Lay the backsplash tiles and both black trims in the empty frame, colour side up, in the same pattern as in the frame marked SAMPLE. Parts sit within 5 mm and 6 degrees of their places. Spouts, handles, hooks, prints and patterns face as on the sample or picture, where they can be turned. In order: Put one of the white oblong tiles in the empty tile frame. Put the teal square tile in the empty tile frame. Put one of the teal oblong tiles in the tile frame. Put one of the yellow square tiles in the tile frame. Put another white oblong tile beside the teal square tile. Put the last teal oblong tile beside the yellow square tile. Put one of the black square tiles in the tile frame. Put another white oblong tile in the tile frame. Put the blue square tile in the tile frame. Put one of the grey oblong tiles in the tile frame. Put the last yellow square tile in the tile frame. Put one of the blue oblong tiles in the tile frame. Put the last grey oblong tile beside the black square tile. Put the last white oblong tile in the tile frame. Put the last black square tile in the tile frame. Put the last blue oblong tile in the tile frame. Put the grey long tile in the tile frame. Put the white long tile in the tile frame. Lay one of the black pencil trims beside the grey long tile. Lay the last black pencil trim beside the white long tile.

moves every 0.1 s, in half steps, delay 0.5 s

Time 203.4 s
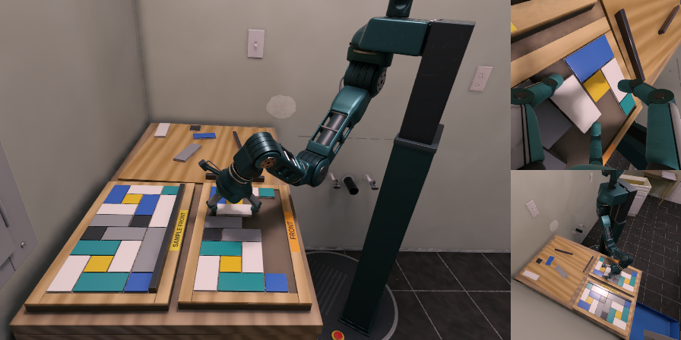C529 R493626433499579561585468542098t500436652i540523652m446531652e546608448

Rt500496499i503502500m494503500
Rt500495499i507504500m491505500
Rt500494500i514508500m485508500
Rt500497501i515509501m487508500
Rt500498501m496502500
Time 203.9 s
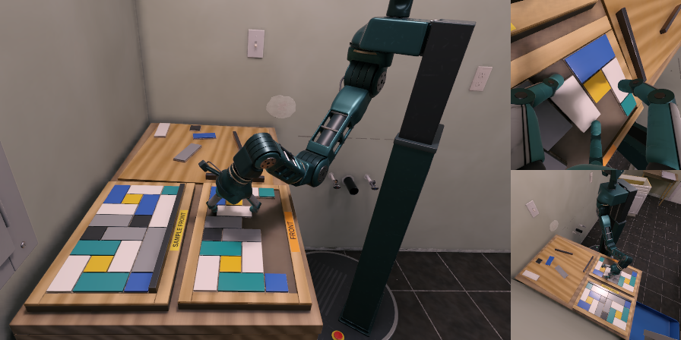C529 R493627433499579561585469542096t500437652i541523652m449529652e546608449

Ri506503500m501500500
Rt500501500
hold
R501502502m501499500
R501500502
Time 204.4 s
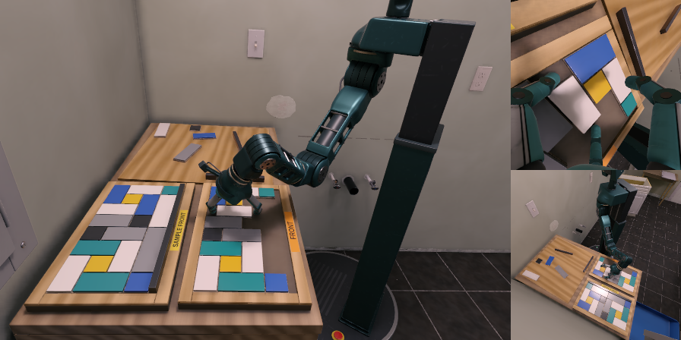C529 R493627434499579561585469542119t500430652i553531652m437536652e547608449

Rt500505500i495497500m506497501
R499500502t500509501i490494501m510494502
Rt500509501i490494501m510494502
Rt500497500i504502500m499501500
Rt500495499m496502498
R500494500500500508500t500494499m496503498
R502490499501502519500t500498499m498501499
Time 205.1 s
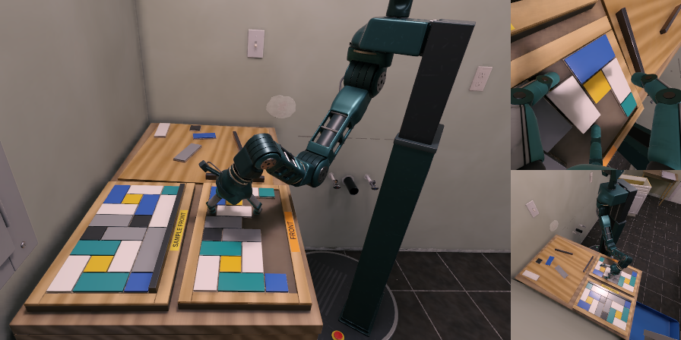C529 R493627434499579561585469542121t500431652i558534653m439535652e547609449

R496492499501502519500
R485496500t500501500
R475500501
R471500500
R475500499
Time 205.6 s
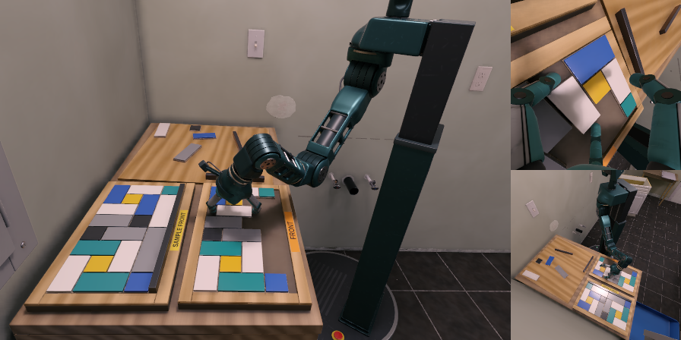C529 R493627434499579561585469542117t500432653i557533653m442533653e547609449

R484500500m501499501
R492500500
hold
hold
hold
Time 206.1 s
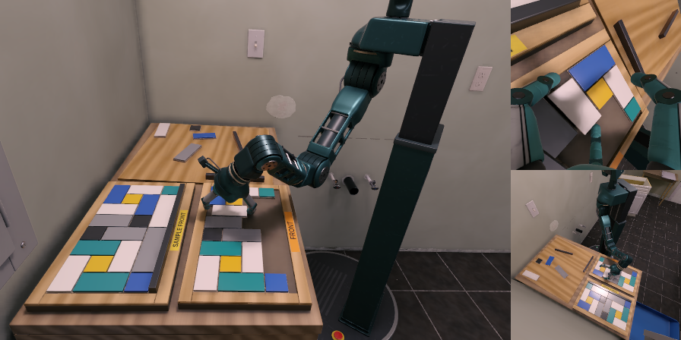C529 R489626434492578562588477541120t500432652i558534653m440535652e547609449

hold
hold
R504492501
R506482502
R506468500m500500499
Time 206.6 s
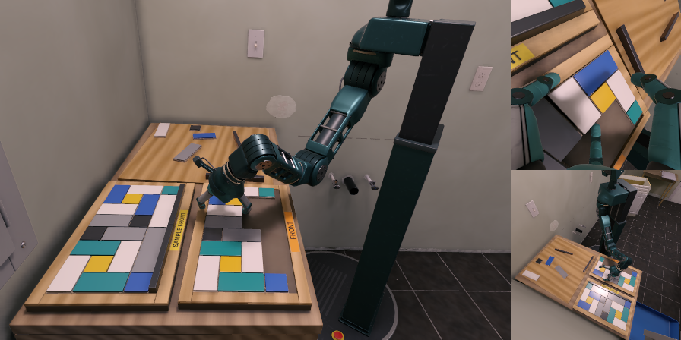C529 R486626434492578562588477541120t500432652i558534653m441534653e546608449

R503462503t500503500i498499499m501499499
R485472523t500509501i494496500m506497500
R467490551502500499500t500512500i490494500m510494500
R450500577503498497500t500510500i489494500m511494500
R442502592t500506500i490494500m510494500
R440500600502500499500t500504500i490494500m510494500
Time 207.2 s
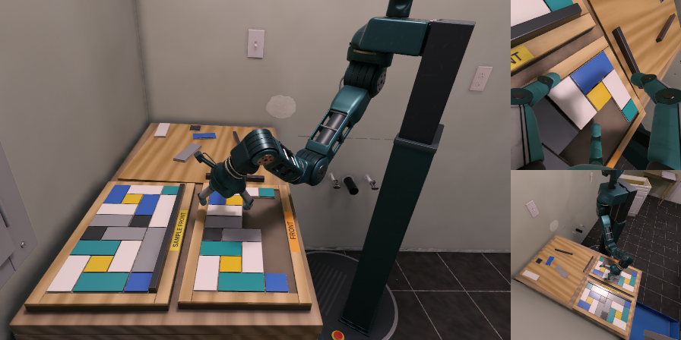C529 R487621434491578561588477541119t500432652i558534653m441534653e545607448

R443500601504500499500t500504500i490494500m510494500
R445500601t500506500i496498500m504498500
R447500602502498499500t500508500i496498500m504497500
R449500604502498499500t500502500i496498500m504498500
R452500605t500511498i484491496m516491496
